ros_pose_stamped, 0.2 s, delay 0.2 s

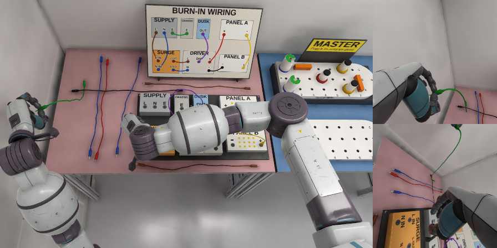R 666 164 181, 25 -42 -87, 84 55 -2, 26, tips 21 35 153, 34 81 154, 9 82 155. L 763 495 310, 52 -20 -83, -81 -43 -40, 0, tips 24 -45 133, 30 -69 135, 9 -55 78. Base. Camera 216 198 1201, 38 -18 -91, -28 -96 7
right_pose: {position: {x: 0.6665, y: 0.1645, z: 0.1810}, orientation: {x: 0.457, y: 0.853, z: -0.130, w: 0.216}}
right_gripper: {position: 0.0263}
right_thumb: {thumb_x: 0.0213, thumb_y: 0.0348, thumb_z: 0.1529}
right_index: {index_x: 0.0335, index_y: 0.0812, index_z: 0.1544}
right_middle: {middle_x: 0.0087, middle_y: 0.0817, middle_z: 0.1546}
left_pose: {position: {x: 0.7630, y: 0.4954, z: 0.3102}, orientation: {x: -0.797, y: 0.529, z: -0.283, w: 0.060}}
left_gripper: {position: 0.0000}
left_thumb: {thumb_x: 0.0244, thumb_y: -0.0445, thumb_z: 0.1328}
left_index: {index_x: 0.0304, index_y: -0.0685, index_z: 0.1350}
left_middle: {middle_x: 0.0090, middle_y: -0.0554, middle_z: 0.0784}
base: {forward: 0.0000, left: 0.0000, turn_left: 0.000}

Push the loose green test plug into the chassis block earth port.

right_pose: {position: {x: 0.6801, y: 0.2138, z: 0.1577}, orientation: {x: 0.471, y: 0.845, z: -0.121, w: 0.222}}
right_gripper: {position: 0.0324}
right_thumb: {thumb_x: 0.0214, thumb_y: 0.0316, thumb_z: 0.1529}
right_index: {index_x: 0.0335, index_y: 0.0843, index_z: 0.1544}
right_middle: {middle_x: 0.0087, middle_y: 0.0848, middle_z: 0.1547}
left_pose: {position: {x: 0.8019, y: 0.4807, z: 0.3962}, orientation: {x: -0.679, y: 0.623, z: -0.381, w: 0.074}}
left_thumb: {thumb_x: 0.0269, thumb_y: -0.0544, thumb_z: 0.1291}
left_index: {index_x: 0.0303, index_y: -0.0570, index_z: 0.1279}
left_middle: {middle_x: 0.0090, middle_y: -0.0554, middle_z: 0.0783}
base: {forward: 0.0002, left: 0.0000, turn_left: 0.000}
